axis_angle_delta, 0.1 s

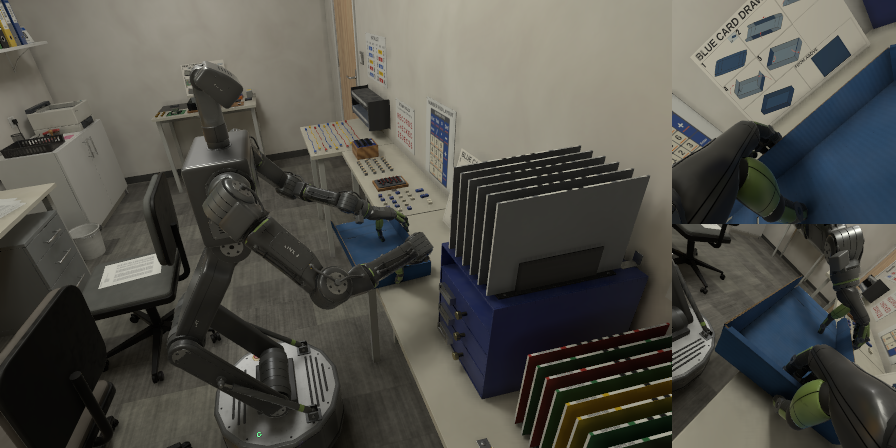R 479 -131 17, -1 4 -100, -16 99 4, 14, tips 16 38 122, 21 67 125, 4 67 124, -12 64 121, -27 69 110. L 552 108 33, 33 -3 -94, -94 9 -34, 80, tips 15 1 124, 21 -94 125, 4 -95 125, -12 -94 121, -28 -94 107. Base. Camera 180 -1100 834, 11 86 -50, 98 -19 -10

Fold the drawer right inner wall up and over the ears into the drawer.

right position: 0.2 0.2 0.3; rotation: 0.99 0.17 0.01 2.4; gripper: 0.0; thumb: 0.4 3.0 -1.5; index: -0.1 -1.9 -0.6; middle: 0.1 -0.6 -0.2; ring: 0.0 -0.3 -0.1; little: 0.0 -0.3 0.0
left position: -0.1 0.0 -0.8; rotation: -0.05 -0.94 0.34 0.8; gripper: 8.1; thumb: 0.6 0.0 0.0; index: 0.0 0.0 0.0; middle: 0.0 0.0 0.0; ring: 0.0 0.0 0.0; little: 0.0 -0.1 0.0
base: 0.0 0.0 0.0
